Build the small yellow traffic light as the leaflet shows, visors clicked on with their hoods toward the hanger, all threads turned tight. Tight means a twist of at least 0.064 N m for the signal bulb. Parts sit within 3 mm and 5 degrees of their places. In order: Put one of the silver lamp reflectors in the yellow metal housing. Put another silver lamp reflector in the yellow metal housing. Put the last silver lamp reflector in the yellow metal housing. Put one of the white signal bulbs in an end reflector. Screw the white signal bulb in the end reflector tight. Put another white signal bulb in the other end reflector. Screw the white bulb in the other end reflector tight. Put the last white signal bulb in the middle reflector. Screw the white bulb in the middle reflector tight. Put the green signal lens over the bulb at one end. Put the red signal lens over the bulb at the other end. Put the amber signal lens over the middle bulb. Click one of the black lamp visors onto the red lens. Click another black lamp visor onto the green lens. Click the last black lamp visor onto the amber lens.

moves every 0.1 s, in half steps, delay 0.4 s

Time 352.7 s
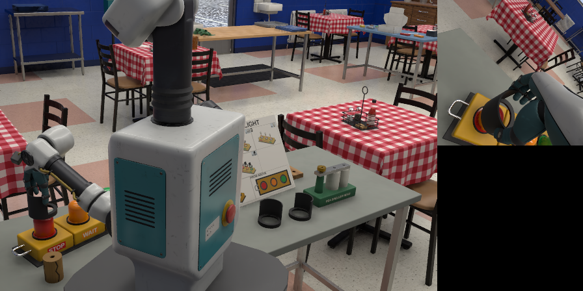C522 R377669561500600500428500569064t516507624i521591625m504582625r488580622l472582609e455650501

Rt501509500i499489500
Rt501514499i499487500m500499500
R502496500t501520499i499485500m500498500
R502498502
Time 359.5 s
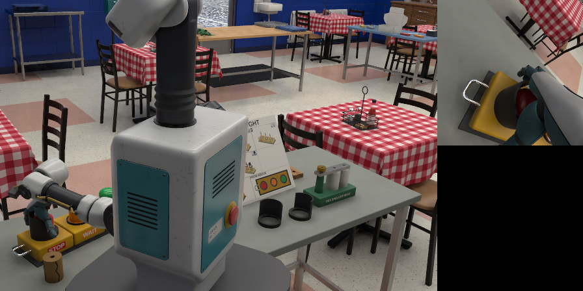C522 R378698558514598486432520570096t516463605i522629607m504630608r487631604l470623586e452648502

R504452496t500499500i500501499
R502464496t500499500
R500480498
hold
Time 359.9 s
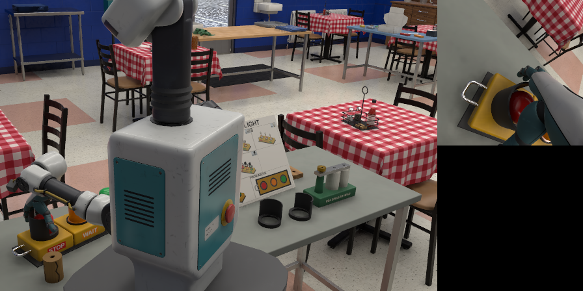C522 R378692559516597484432523569096t515465606i522629608m504630608r487631604l470623586e451647503

hold
R502496498
hold
R504490498t500505504i499493506m500493506r500493506l502493508
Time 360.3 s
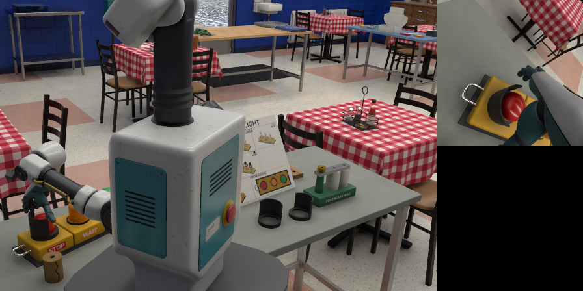C522 R378687558516597484432522569096t515464606i522629607m504630608r487631604l470623586e451647503

R504472500502498500500t500512510i499488510m500488510r500488510l502488511
R509452507504492498500l502488511
R525448525509476495500t500509507i500489508m500488508r500489509l500489509
R545454545513460490500t500506504i500488508m500488508r500488508l500492506
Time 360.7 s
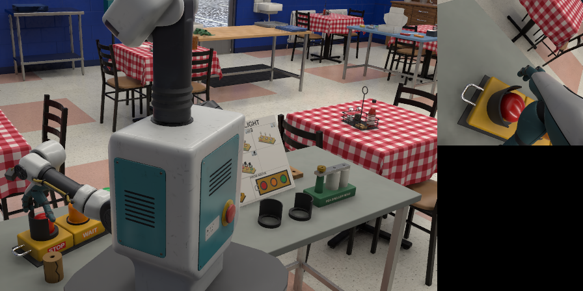C522 R378686559516597484431523569096t515464606i522629607m504630608r487631604l470623586e451647503

R559460558517450488500t500505502i500489507m500488507r500488507
R561462560521446488500t500504502i500489505m500489504r500493503l500497502
R561464560523446489500t500505503i500493503m500495502r500494502
R561462558523446491500t500508505m500497501r500496501
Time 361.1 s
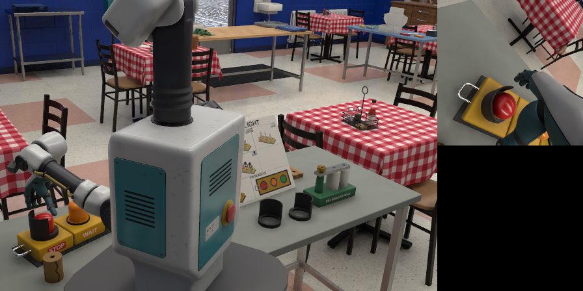C522 R380679561518598488427522565096t515475616i521618617m504618618r487619615l472608600e451646505

R561462560523446493500t500508504
R561464558522446496500m500499500
R565464559522446498500t500502501i500499501
R565464559524446499500t500508502i500495502m500498500
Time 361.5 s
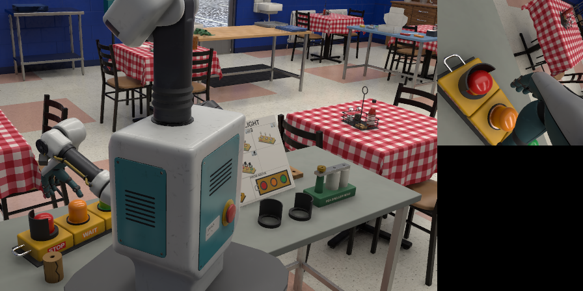C522 R394671576527595513408521534096t515482620i521604625m504604625r488606621l472602604e462647517

R567464561524448501500t500502501i501500500m500499500
R563464559523448504500t500511503i500496501m500497500
R558466554519452504500t500498500i500503500m500501500
R551472545517458506500
